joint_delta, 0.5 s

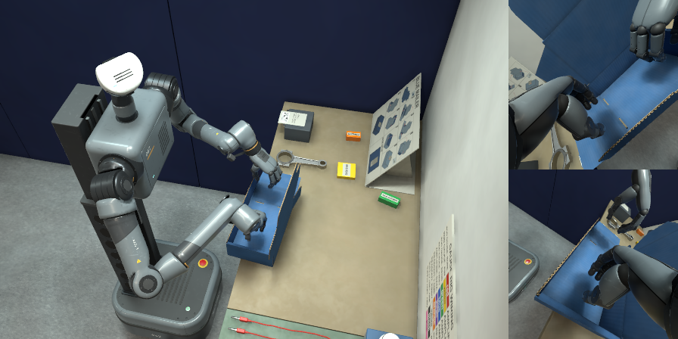R joints 23 41 -41 120 62 -75 -27, 443 -57 889, -2 -10 -99, 8 99 -10, 32, tips 17 23 123, 26 70 124, 6 71 125, -15 71 121. L joints -5 28 -27 135 10 -83 25, 444 156 920, -4 1 -100, -97 24 4, 40, tips 17 -18 123, 26 -76 125, 6 -74 125, -15 -74 121. Torso joints 706. Base. Camera 708 -998 2406, -16 62 -77, 97 23 -2

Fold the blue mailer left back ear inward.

R483460441420439570471501t500500500i500500500m500501500r500500500 L579566608341714589323487t500495500i500506499m500505499r500503500 B500500500
